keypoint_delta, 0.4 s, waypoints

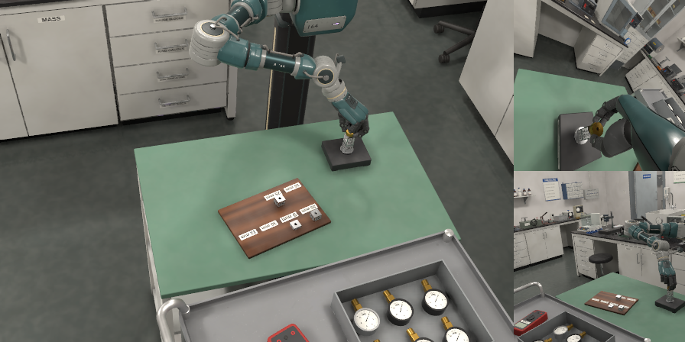R 349 1436 1426, 0 100 1, 92 0 -40, 19, tips 14 30 124, 24 64 125, 7 65 125, -11 43 56, -22 42 51. Base. Camera 2351, 4 75 66, 100 -5 0

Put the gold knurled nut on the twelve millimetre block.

R501502500526501508474501494t505519494i498489496m499490496r500500500l500500500 B500499500
